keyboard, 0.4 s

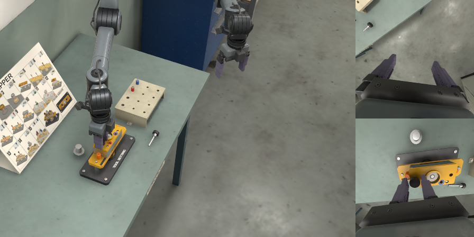R -162 1319 1147, -1 100 0, 30 0 96, 34. L 298 1168 1405, 0 100 0, 88 0 47, 94. Base. Camera 1461, 6 72 70, 100 -8 0

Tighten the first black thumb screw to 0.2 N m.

R> q45
